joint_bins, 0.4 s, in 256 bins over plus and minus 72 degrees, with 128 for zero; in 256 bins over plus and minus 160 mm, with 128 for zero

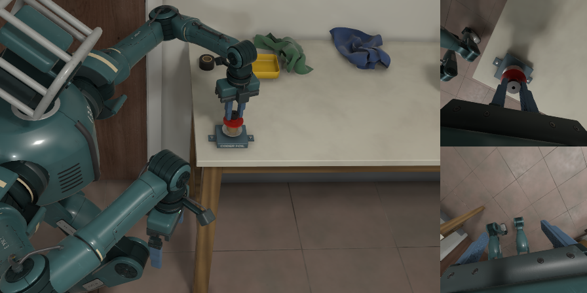R joints 120 40 -93 107 -63 98 -111, 391 -143 208, 0 0 -100, 0 -100 0, 110. L joints 95 80 -82 111 95 -102 162, 381 399 98, -1 1 -100, 76 65 0, 25. Torso joints 244. Base. Camera 639 -820 1205, -16 69 -71, 95 30 8

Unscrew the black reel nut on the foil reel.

128 128 128 128 128 128 128 255 126 128 130 128 128 128 95 94 128 128 128 128
